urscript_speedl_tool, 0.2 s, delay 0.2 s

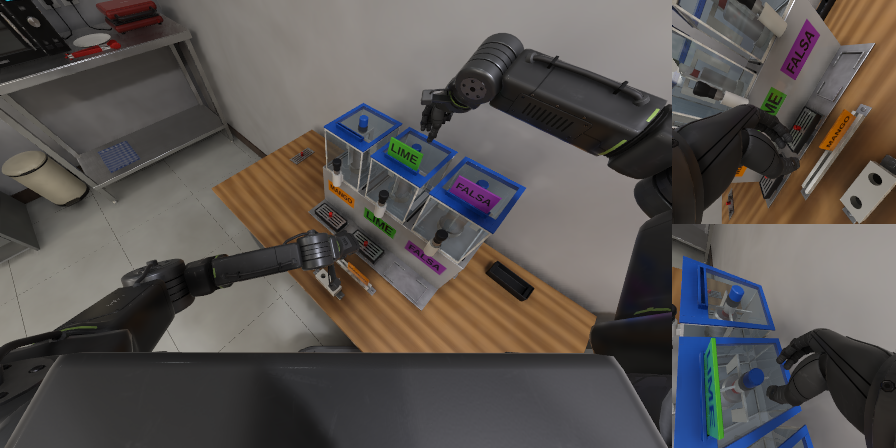R 222 345 484, 0 100 -1, 3 1 100, 31, tips 12 17 105, 19 61 105, 5 61 106, -8 34 55, -18 33 50. L 23 603 284, -12 97 20, -84 0 -54, 21, tips 13 -23 105, 20 -56 105, 5 -56 105, -8 -33 55, -18 -33 50. Base. Head 0 57. Camera 763, 0 84 54, 100 0 0

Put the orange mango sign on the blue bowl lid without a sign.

speedl(in_tool([-0.045, -0.042, 0.013, 0.01, 0.01, 0.00]), a=5) # right
rq_move(157) # right
set_thumb([0.000, 0.000, 0.000]) # right
set_index([0.000, 0.000, 0.000]) # right
set_middle([0.000, 0.000, 0.000]) # right
set_ring([0.000, 0.000, 0.000]) # right
set_little([0.000, 0.000, 0.000]) # right
speedl(in_tool([0.077, -0.041, 0.098, -0.06, 0.13, -0.41]), a=5) # left
rq_move(191) # left
set_thumb([0.000, 0.000, 0.000]) # left
set_index([0.000, 0.000, 0.000]) # left
set_middle([0.000, 0.000, 0.000]) # left
set_ring([0.000, 0.000, 0.000]) # left
set_little([0.000, 0.000, 0.000]) # left
set_base([0.000, 0.000, 0.00])
set_head([0.00, 0.00])
